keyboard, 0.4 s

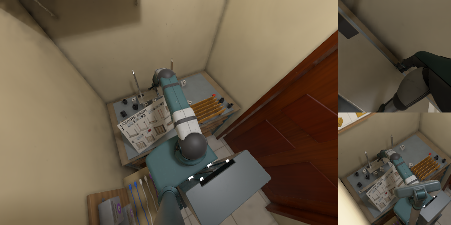R -128 871 760, 14 98 -13, -42 18 89, 96, tips 15 -12 123, 24 103 125, 7 103 126. Base. Camera 1695, 0 86 51, 100 0 0

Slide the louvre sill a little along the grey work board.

> x1 index 1 2 -1 middle 0 4 0
